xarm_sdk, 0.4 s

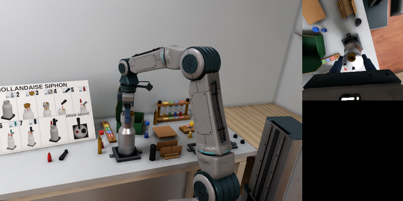R 294 -423 192, 0 1 -100, 11 99 0, 59. Base. Camera 406 579 689, -19 -91 -38, -98 18 7
arm.set_servo_cartesian([293.8, -422.9, 192.3, 179.7, -0.2, 173.9])
arm.set_gripper_position(459)
base.move(0.0, 0.0, 0.0)

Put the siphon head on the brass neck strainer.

arm.set_servo_cartesian([292.8, -420.8, 189.7, 180.1, 0.1, 218.8])
arm.set_gripper_position(377)
